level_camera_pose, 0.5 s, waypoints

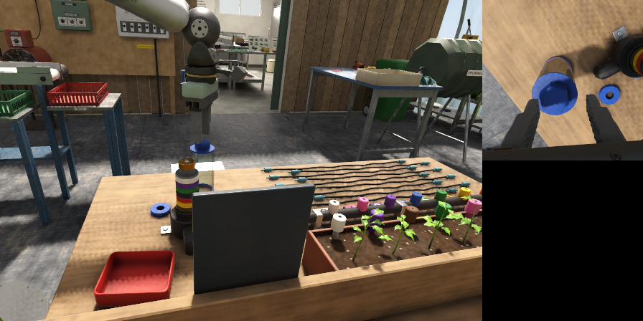R -81 226 628, 0 100 0, -21 0 -98, 50. Camera 397, 2 42 91, 100 -6 0
R480556407500600500479500402050

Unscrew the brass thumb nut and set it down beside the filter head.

R479553392500600500425500433044
